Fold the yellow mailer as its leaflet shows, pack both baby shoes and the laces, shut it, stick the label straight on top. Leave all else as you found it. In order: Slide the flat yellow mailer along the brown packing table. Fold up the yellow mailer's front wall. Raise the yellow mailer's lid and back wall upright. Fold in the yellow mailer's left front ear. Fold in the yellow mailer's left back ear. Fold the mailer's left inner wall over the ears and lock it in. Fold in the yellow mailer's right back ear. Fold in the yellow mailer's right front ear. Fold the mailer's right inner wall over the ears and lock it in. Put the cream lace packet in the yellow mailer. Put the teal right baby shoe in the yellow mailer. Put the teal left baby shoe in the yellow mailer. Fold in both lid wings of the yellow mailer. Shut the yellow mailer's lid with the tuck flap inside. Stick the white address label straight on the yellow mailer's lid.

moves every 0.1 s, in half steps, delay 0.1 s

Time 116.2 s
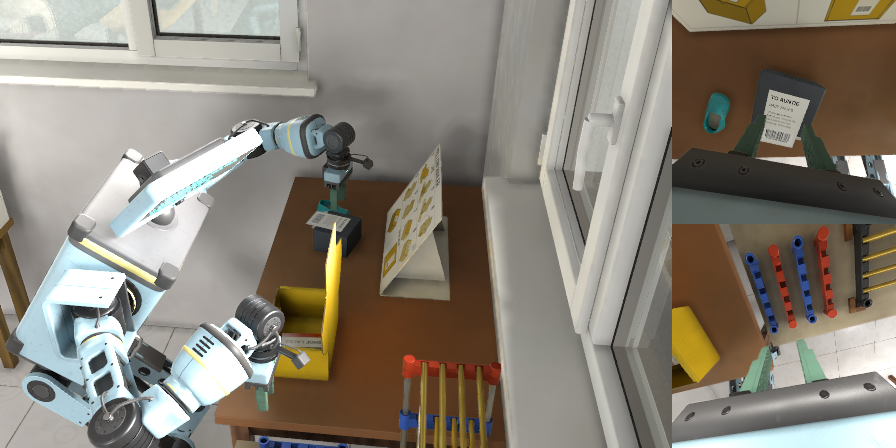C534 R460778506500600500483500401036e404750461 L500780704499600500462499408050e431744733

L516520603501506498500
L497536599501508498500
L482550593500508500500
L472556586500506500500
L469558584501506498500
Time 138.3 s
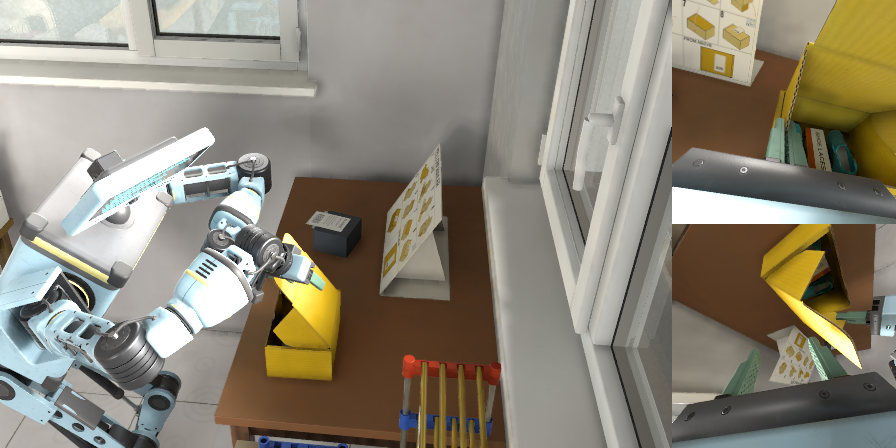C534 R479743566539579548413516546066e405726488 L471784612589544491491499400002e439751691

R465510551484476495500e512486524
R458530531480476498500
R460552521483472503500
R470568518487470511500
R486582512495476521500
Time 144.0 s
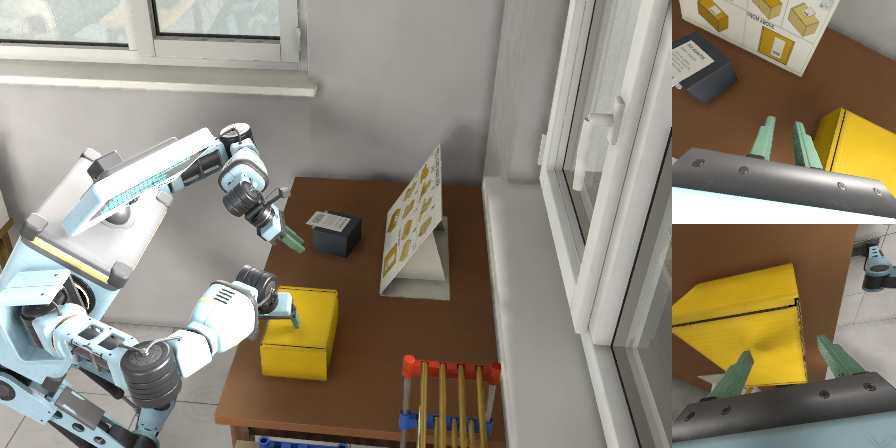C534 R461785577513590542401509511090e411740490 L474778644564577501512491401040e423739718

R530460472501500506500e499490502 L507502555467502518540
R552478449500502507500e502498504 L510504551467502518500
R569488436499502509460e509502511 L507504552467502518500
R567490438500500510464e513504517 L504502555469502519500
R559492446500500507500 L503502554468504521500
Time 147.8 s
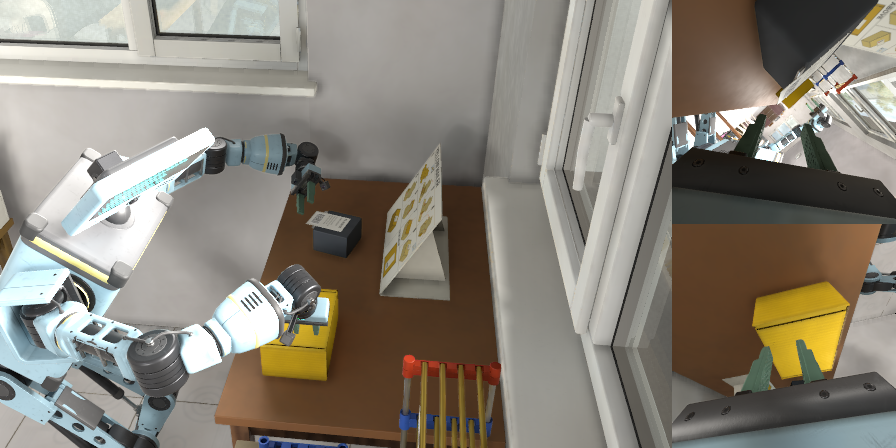C534 R480778559504591542401500511034e414739494 L475791708502528404552418477048e403762736

L527512487e528522478
L528498488e528514478
L527496487e527512480
L517496490
hold
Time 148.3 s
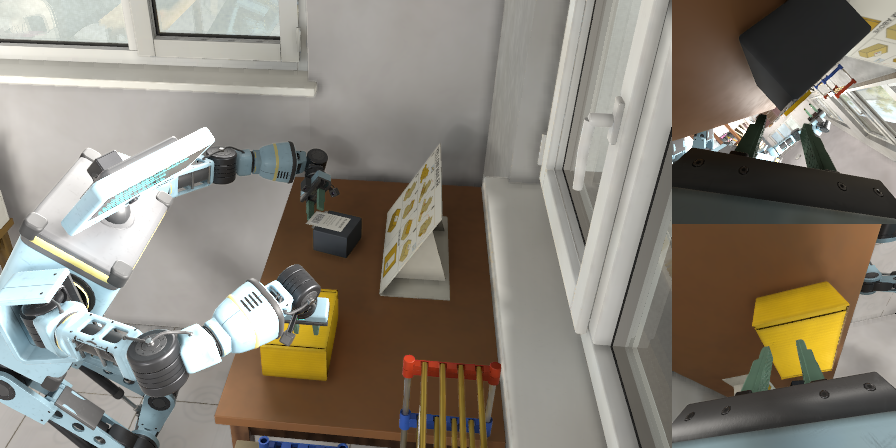C534 R479778559504591542401500511034e414739494 L482793704502528404552418477048e410766730

hold
hold
L500500500500500500460
L500500500500500500460
L500500500500500500460
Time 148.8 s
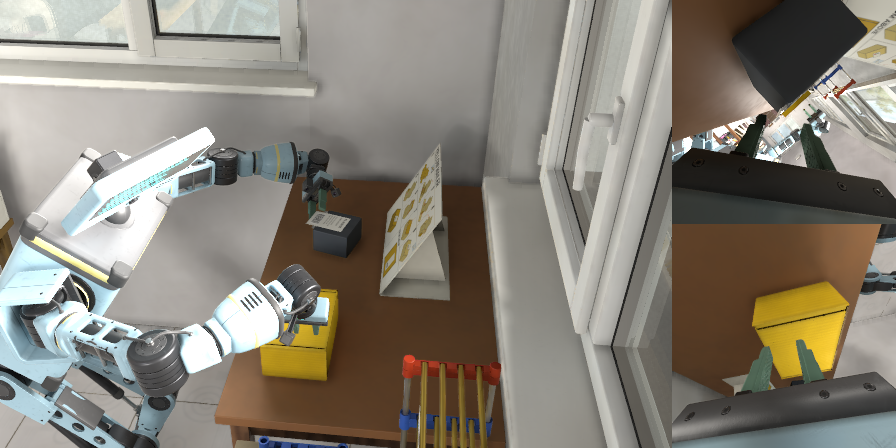C534 R479778559504591542401500511034e414739494 L482793704502529404552418477040e409766730

L500500500500500500467
hold
hold
hold
hold
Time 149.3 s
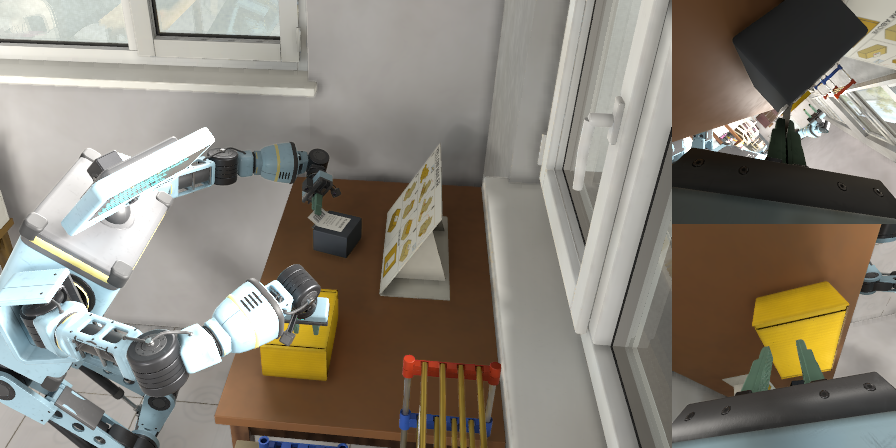C534 R479778559504591542401500511034e414739494 L482793704502529404552418477000e409766730

L506482499
L511462495e510496497
L515448493e511496495
L514442495e508488496
L511428495
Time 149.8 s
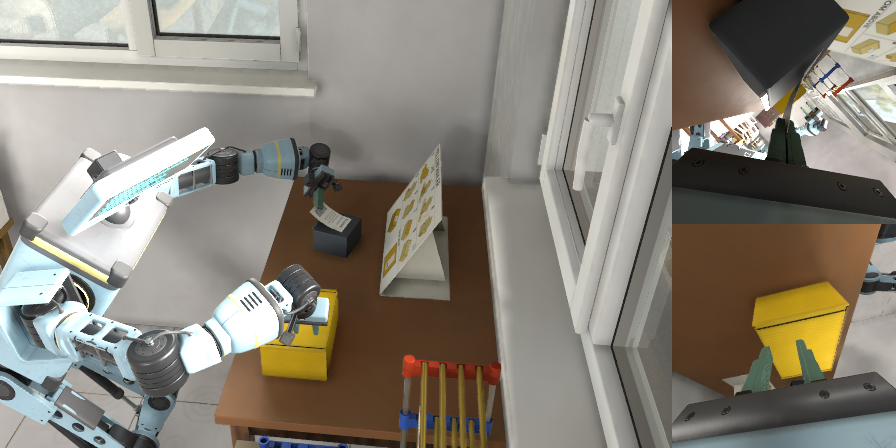C534 R479778559504591542401500511034e414739494 L484784703502529404552418477000e411764729

L507424493
L502438480
L497458460500498500500
L493476431500494500500
L490488409500492500500
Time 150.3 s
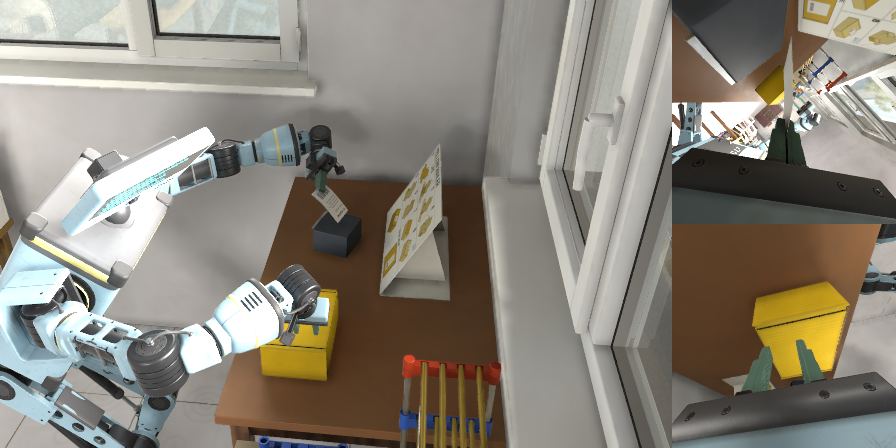C534 R479778559504591542401500511034e414739494 L485768697504529404553418477000e407760733

L490494394500492500500
L490494391498492499500e477498515
L490494391497490500500e485492511
L490494391499490502500
L491494390500492500500
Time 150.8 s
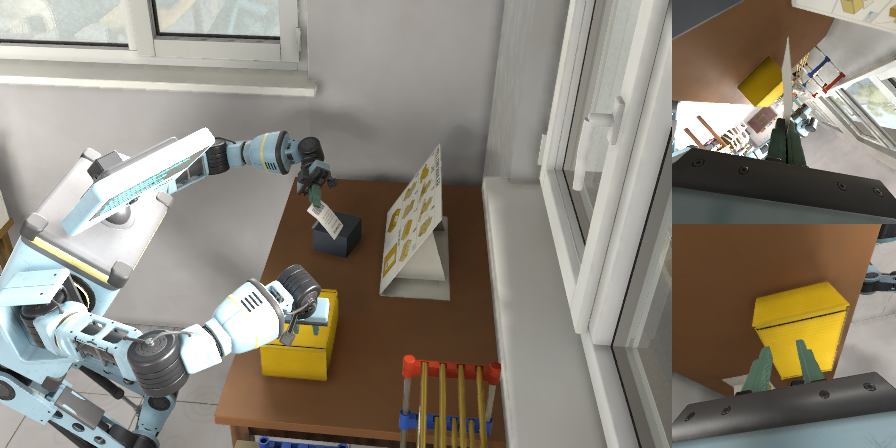C534 R479778559504591542401500511034e414739494 L482766668511528405555418482000e402760737

L491494390500492500500
L491494390500492500500
L490492391500492500500
L491494390501490498500e534492477
L491494390501490498500e540488472
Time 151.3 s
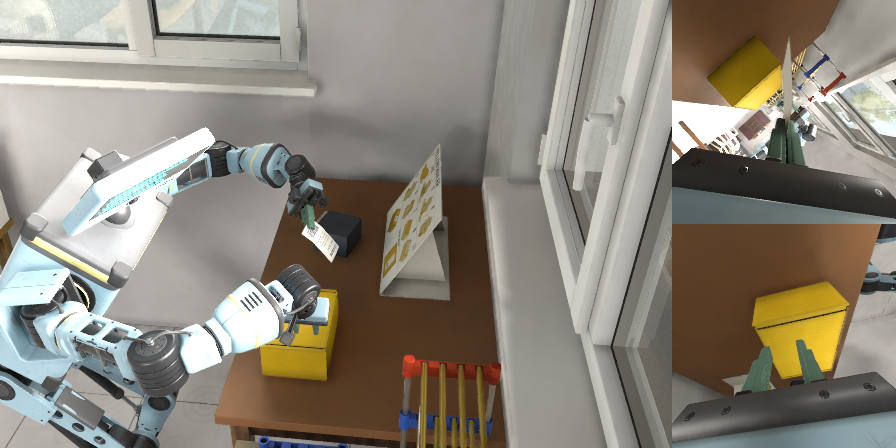C534 R479778559504591542401500511034e414739494 L479764637518529406556418486000e408761732

L493494391500492500500e547484465
L494496389500492500500
L494498392500490500500
L492500395500490500500
L490504411501492498500
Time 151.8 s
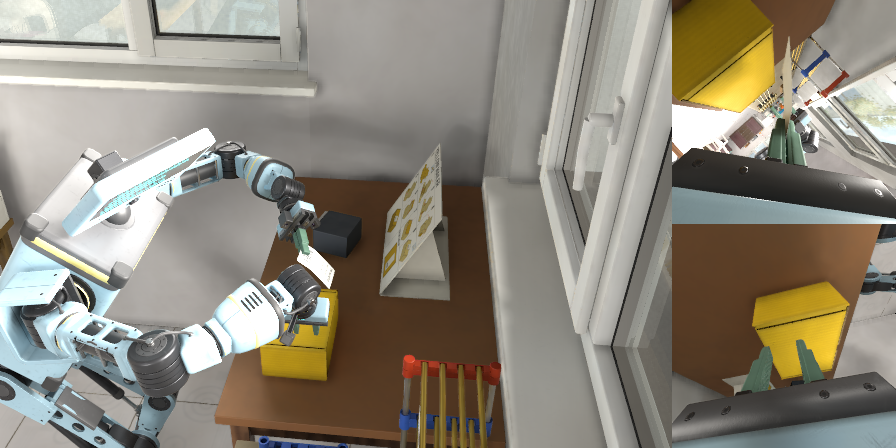C534 R479778559504591542401500511034e414739494 L477763607526528408557418491000e422754720

L490506429501494498500e533442457
L493506438500494500500e528436458
Re500498500 L491506441502494501500e527460456
L490508443502496501500e528504458
L492506447500494500500
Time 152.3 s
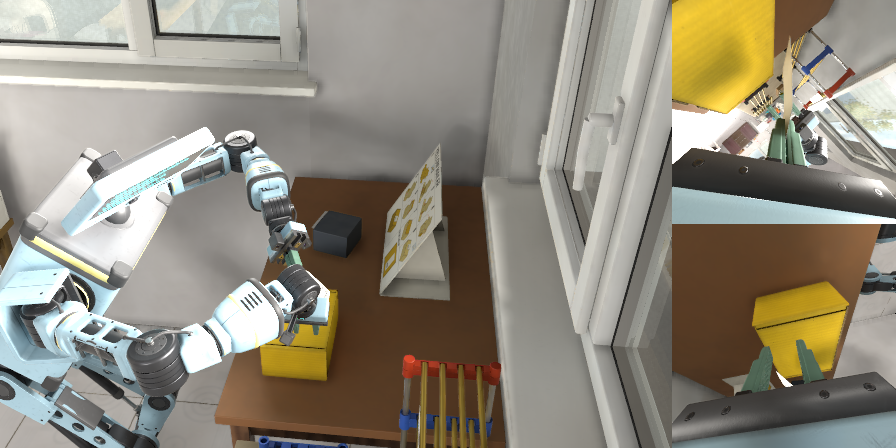C534 R479778559504591542401500511034e413739494 L473765587530529409557418493000e431744708

L497502463
hold
L501498498
hold
hold
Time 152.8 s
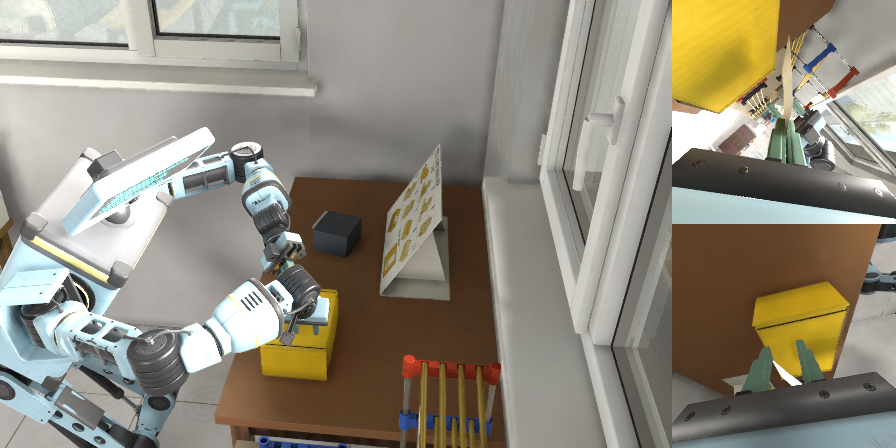C534 R479778560504591542401500511034e413739494 L472765581532529410557418494000e433748704

L496512499
L488532496500502500500
L486540495
L492536497e500548497
L494532501e497546500
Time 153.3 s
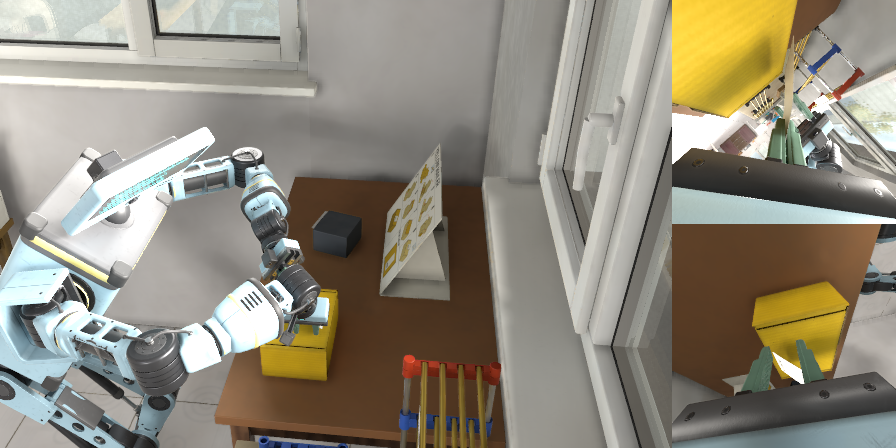C534 R479778559504591542401500511034e413739494 L470771580531529409557418494000e433757704

L492530501e496536502
L487528501e495530504
L483526500e492534504
R499510522 L482528501e489544505
R500524554 L484528501e489544505
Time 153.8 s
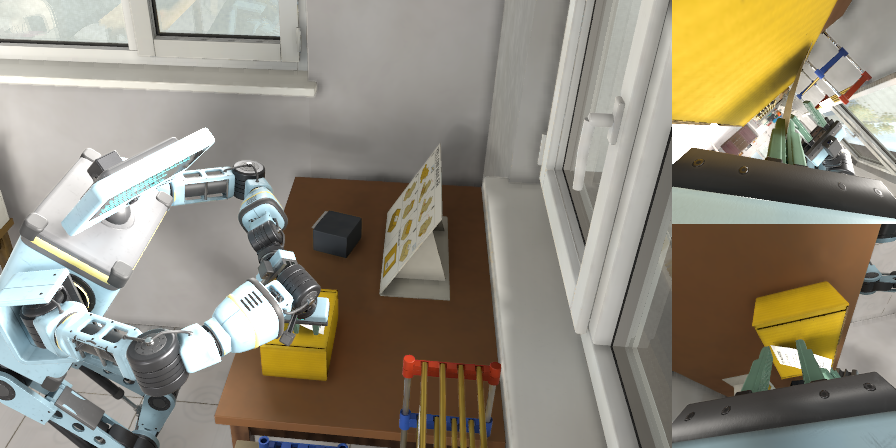C534 R479778560505591542401500512034e414739494 L467779581531529409557418494000e431767705

R499534576 L488530503
R499536583 L489528502
R497540565 L492520501
R499538532 L496508499
R499528509 L498502499
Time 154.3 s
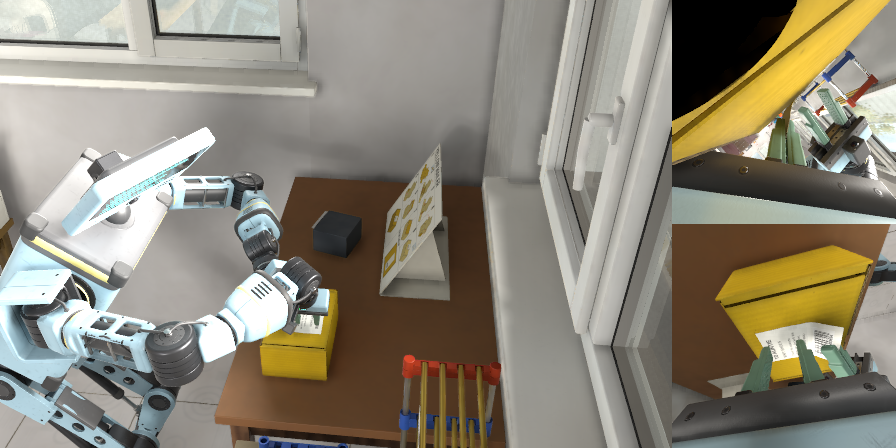C534 R479788578504591542401499511034e420744503 L464786581531529409557418494000e429773705

hold
hold
L498498499497500500516
hold
L498498499500502500500
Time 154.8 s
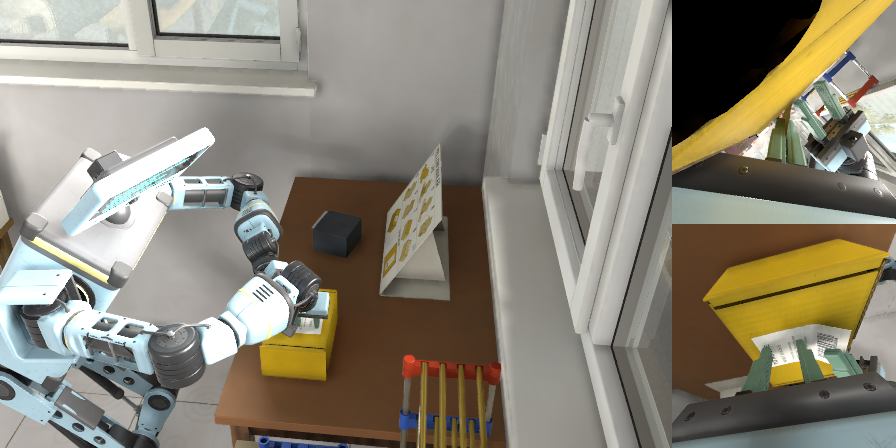C534 R479790579504591542401499511034e420744503 L464786581532528409557418494012e429774705

hold
R501504498
L489502509
L467498518e479526519
L464494533e469524532
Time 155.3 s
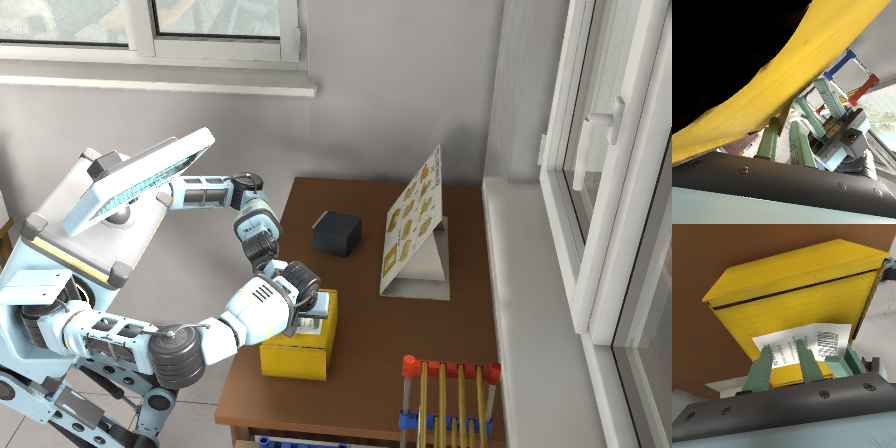C534 R479790578505591542401500511034e420744503 L462786582531529409557418494016e427776708

L475492544e471500540
R500494500 L488488561e468470558
R497482500 L496482581e457446573
R484476501 L500478589e448434576
R469484502 L499478586e445432566
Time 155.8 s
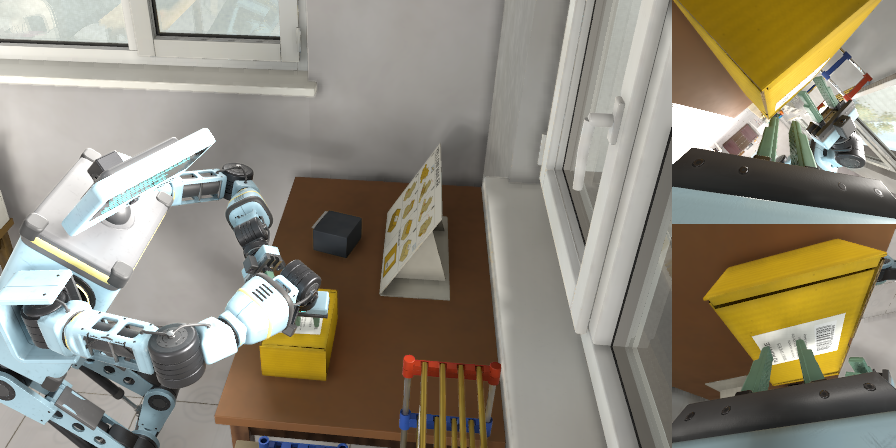C534 R478787579504591542401500511034e419743503 L457782601531529409557418494016e416767724

R462496502 L498480580
R460504503e488492479 L501484573
R462506505 L500486562e449486537
R474514501 L499490536
R488520499 L499496512499502502500
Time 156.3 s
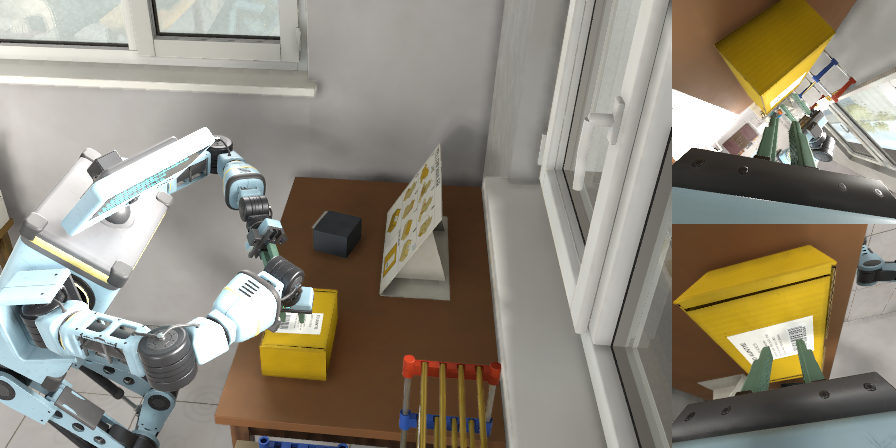C534 R469787580505591542401500512034e416741497 L457778619532528410557418494016e403758736

R497498493
R499468487
R497454463
R493456438
R492458420e462482450 Le500502500
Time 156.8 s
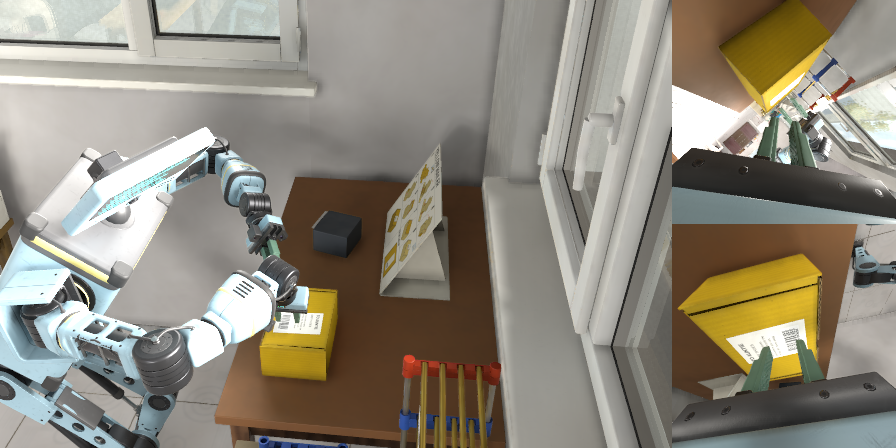C534 R467782574505591542401500511034e412740492 L457777619531528409557418494016e403759736

R492458413e458484449
R493458418e462488457
R493466431e469492468 L500502500
R495480462
R499492487
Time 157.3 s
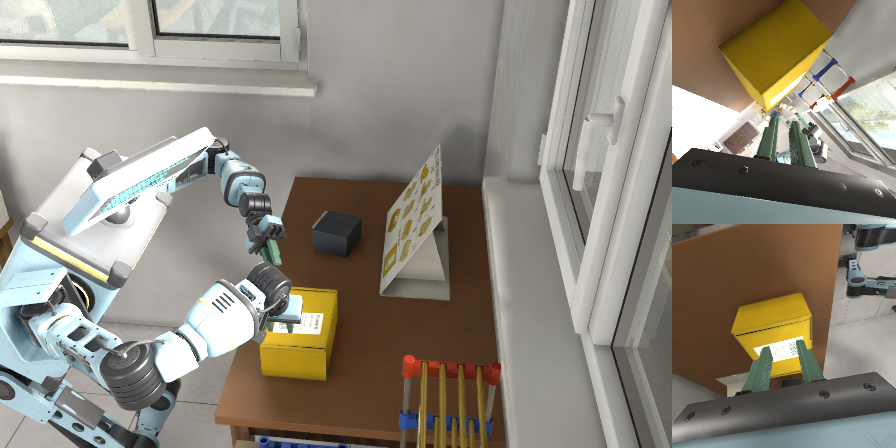C534 R465772553505590542401500511034e403737482 L457778619531528409557418494016e403759736

hold
hold
hold
hold
hold
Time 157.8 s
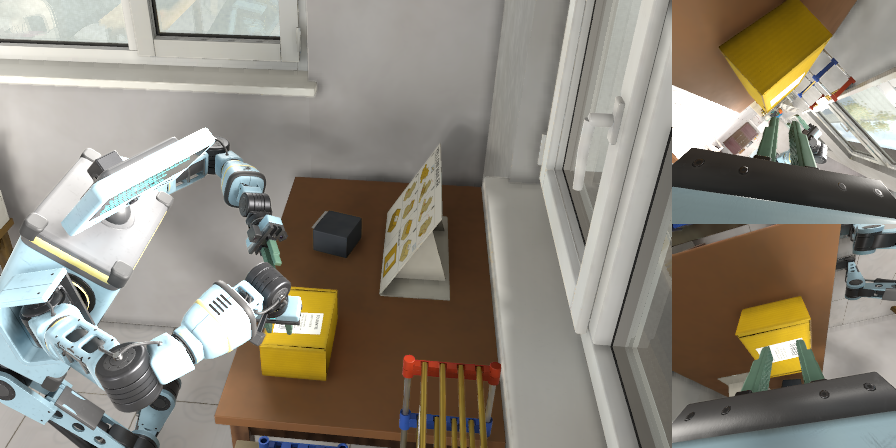C534 R465771553504591542401500511034e403736482 L457778619531528409557418494016e403759736

hold
hold
hold
hold
hold
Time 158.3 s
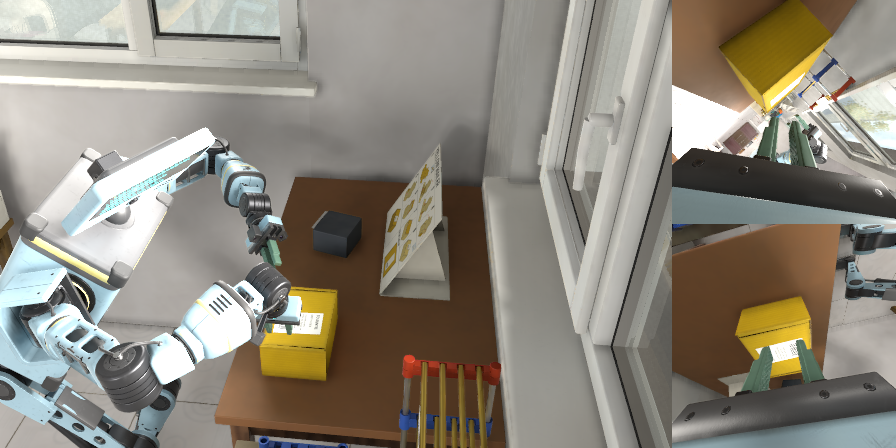C534 R465771553504591542401500511034e403737482 L457778619531528409557418494016e403759736

done
